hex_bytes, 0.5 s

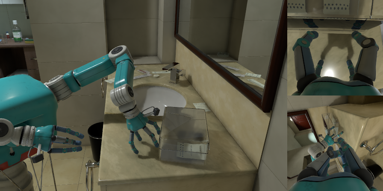R -211 444 639, 90 34 27, -43 56 71, 0, tips 0 20 110, 18 0 131, 0 24 131, -18 0 131. L 15 546 790, 44 90 -6, 53 -31 -79, 105, tips 0 59 123, 59 0 123, 0 -60 123, -60 0 123. Camera 583, 0 40 91, 100 0 0

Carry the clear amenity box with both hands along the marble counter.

800801800800800800FFF8008018078008008008007E98068008008009C0A329638DE8DE59626A800811802800800800800800800800800800
